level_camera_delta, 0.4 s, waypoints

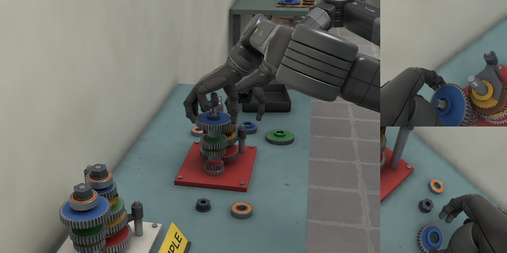R 146 567 1306, 0 100 0, -97 0 23, 54, tips 15 12 125, 24 81 126, 6 81 126, -10 40 66, -21 39 60. L 45 458 1049, 1 100 0, 97 -1 -23, 73, tips 15 -4 125, 24 -91 126, 6 -92 125, -10 -43 56, -22 -42 51. Base. Camera 1435, -1 42 91, 100 2 0

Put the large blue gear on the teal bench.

R481408478500500499481t500510500i500489500m500488500r500500500l500500500 L484440484500499500485t502460494i498521499m499518498r500499500l501501501 B500500500
